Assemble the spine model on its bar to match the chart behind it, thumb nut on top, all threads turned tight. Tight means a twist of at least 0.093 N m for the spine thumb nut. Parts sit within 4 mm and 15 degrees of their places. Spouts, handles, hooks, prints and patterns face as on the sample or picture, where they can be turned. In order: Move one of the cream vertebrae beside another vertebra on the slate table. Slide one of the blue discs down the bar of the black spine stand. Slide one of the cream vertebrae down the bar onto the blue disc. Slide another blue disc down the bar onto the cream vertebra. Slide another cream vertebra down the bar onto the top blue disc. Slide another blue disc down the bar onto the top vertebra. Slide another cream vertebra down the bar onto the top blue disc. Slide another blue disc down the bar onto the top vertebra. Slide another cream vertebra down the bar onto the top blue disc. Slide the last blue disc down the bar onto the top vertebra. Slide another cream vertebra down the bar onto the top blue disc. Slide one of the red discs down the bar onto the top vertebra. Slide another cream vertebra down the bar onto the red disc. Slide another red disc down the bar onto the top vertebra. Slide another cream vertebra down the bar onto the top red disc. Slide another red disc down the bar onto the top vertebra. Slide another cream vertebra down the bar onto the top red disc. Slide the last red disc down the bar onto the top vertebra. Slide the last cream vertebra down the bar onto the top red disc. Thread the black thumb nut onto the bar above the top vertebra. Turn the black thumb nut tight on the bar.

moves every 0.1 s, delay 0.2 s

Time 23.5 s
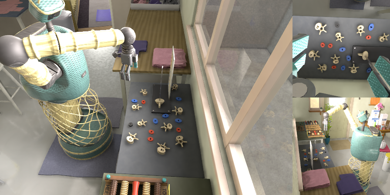C546 R480673469500600500531500595112e378598408

hold
R500499500
R500495500e500496500
R500491501e500491500
R500486501e500486500
R500483501e500482500
R500479500e500479500
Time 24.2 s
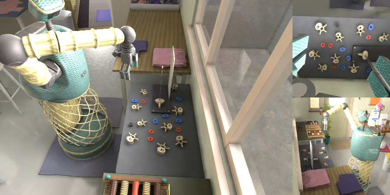C546 R480671468500600500531500595112e378596408

R500476500e499478501
R500475501e499479501
R500478501e500480500
R500478500e500479500
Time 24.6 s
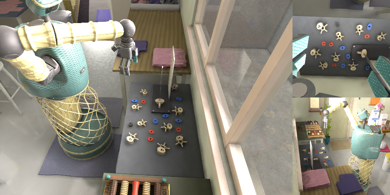C546 R480662469500600500531500595112e378588408

R500479500e500479500
R500478501e500479500
R500480501e500479500
R500480500e500479500
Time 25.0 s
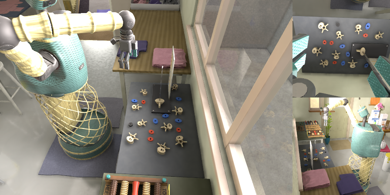C546 R480653469500600500531500595112e378579408

R500479500e500479500
R500479501e500479500
R500480501e500479500
R500479501e500479500
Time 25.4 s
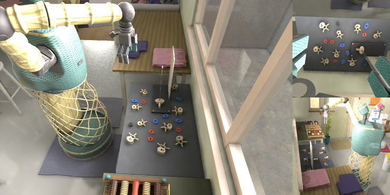C546 R480644469500600500531500595112e378570408

R500478500e500479500
R500479500e500479500
R500479500e500479500
R500480501e500479500
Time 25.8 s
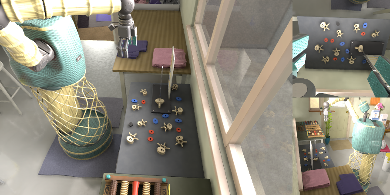C546 R480634469500600500531500595112e378560408

R500480501e500479500
R500479501e500479500
R500478500e500479500
R500479500e500479500
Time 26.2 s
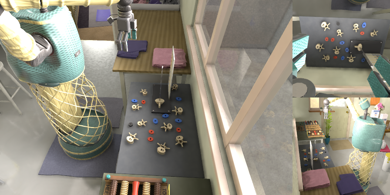C546 R480625469500600500531500595112e378551408

R500480501e500480500
R500480501e500480500
R500479501e500480500
R500479500e500480500
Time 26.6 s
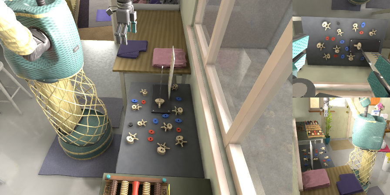C546 R480616469500600500531500595112e378542408

R500481500e500480500
R500484500e501481499
R500488501e502483498
R500492501e501490499
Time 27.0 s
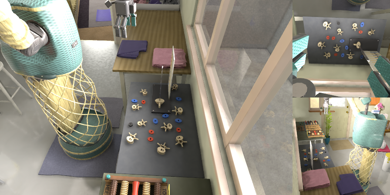C546 R480608469500600500531500595112e378534408

Re500496500
hold
hold
B500500502
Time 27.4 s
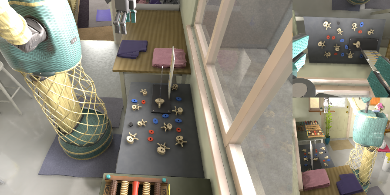C546 R480604469500600500531500595112e378529408

B500500506
B501500513
B502500520
B502500527
B502500534
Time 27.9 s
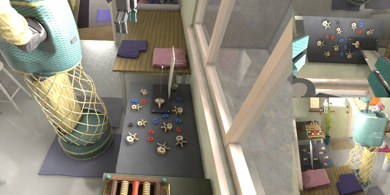C546 R481603471500600500529500596112e381529408

R500499502 B503500540
R500499502 B504500546
B504500552
B504500557
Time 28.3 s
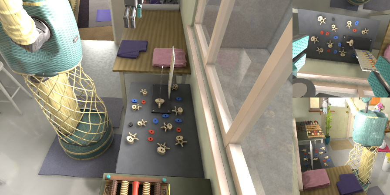C546 R488603485500600500519500598112e395529413

R500500502 B505500562
B506500567
B506500571
B506500575
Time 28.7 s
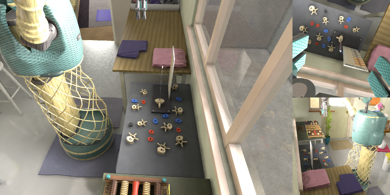C546 R498604511500600500503500600112e418529424

B506500578
B506501581
R500499502 B506501583
B506501583
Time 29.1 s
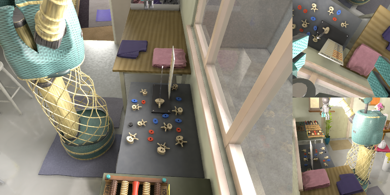C546 R504604546500600500480500598112e445529444

B507501584
B507501585
B507501585
B506501584
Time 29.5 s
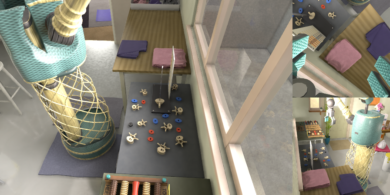C546 R501604587500600499456500590112e470529473

B506501582
B506501580
B506501578
B506501574
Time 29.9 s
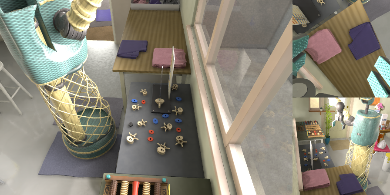C546 R488604626500600499435500576112e486529507

R499500499 B506501571
B505501567
B504501562
B504501557
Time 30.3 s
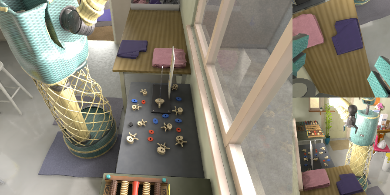C546 R468604656500600499420500560112e493529541

B504501552
B504500546
B503500540
R500499499 B502500534
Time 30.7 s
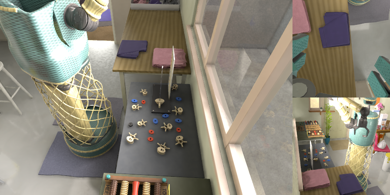C546 R448603676500600499410500545112e493529567

R500499498 B502500528
B502500521
R501500500 B501500513
R502500500 B500500506
